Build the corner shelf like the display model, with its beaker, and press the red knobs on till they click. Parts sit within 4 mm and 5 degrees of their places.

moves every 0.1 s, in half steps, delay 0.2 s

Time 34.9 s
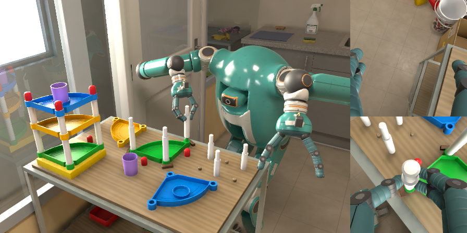C527 R511656550520578440406497465013t500485644i512515647m488516646e460636644 L575631428485582445403500526126t500575645i512426647m488426647e648606490

R500520500
R500520500t500532481i500469483m500471485
R500518500
R500512500
hold
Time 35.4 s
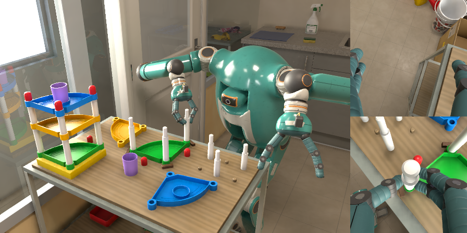C527 R511660550520577440406497465013t500485644i512515647m488515646e461639645 L575631428485582445403500526126t500575645i512426647m488426647e648606490

hold
Rt500525487i500476488m500478490
R500500500t500509496i500491497m500492497
Rt500499500i500501500m500501500
Rt500498500i500502500m500502500
Rt500498500i500503500m500503500
Rt500497500i500503500m500504500
Rt500487500i500513499m500513500
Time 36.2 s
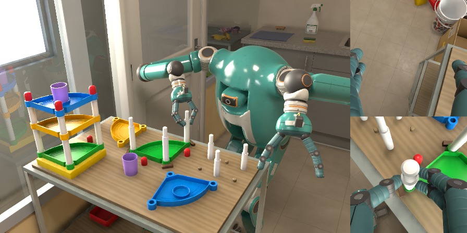C527 R511661550520577440407497465018t500482645i512518647m488518646e461639645 L575631428485582445403500526126t500575645i512426647m488426647e648606490

Rt500487500i500513499
Ri500510499
Rt500496500i500504500
R500498500t500504500i500496500m500496500
R500486504t500509499i500493499m500493499
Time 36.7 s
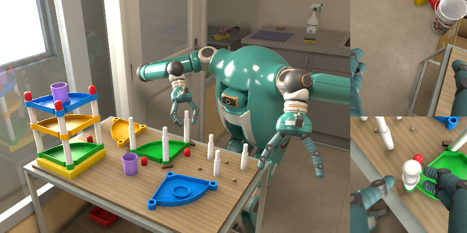C527 R511661550520577440407497465044t500469645i512531646m488530646e461639645 L575631428485582445403500526126t500575645i512426647m488426647e648606490

R496472510t500502500i500498500m500497500
R495450516502498501500t500507499i500494499m500494499
R492432521504496500500t500518494i500485496m500485496
R485418517506496501500t500503500i500498500m500497500
R474416508510494504500t500493502i500504501m500505501
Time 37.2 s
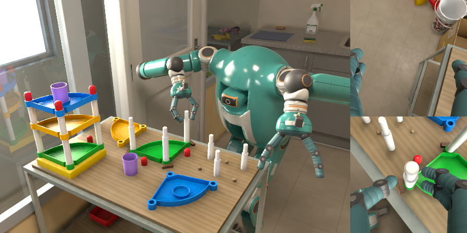C527 R510653553520578441407497464030t500477644i512524646m488524646e460633646 L575631428485582445403500526126t500575645i512426647m488426647e648606490

R445438494510494504500i500508503
R415468481511494502500m500505501
R401488477511492502500
R401496475510492504500
R400500476510494504500
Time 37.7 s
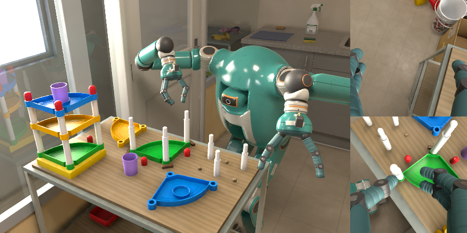C527 R495637552521583449409498459034t500474645i512525647m488525646e459624643 L575631428485582445403500526126t500575645i512426647m488426647e648606490

R400504479510494504500
R399512485509494505500
R399522492509494505500
R405532503509494505500
R409542510509496505500
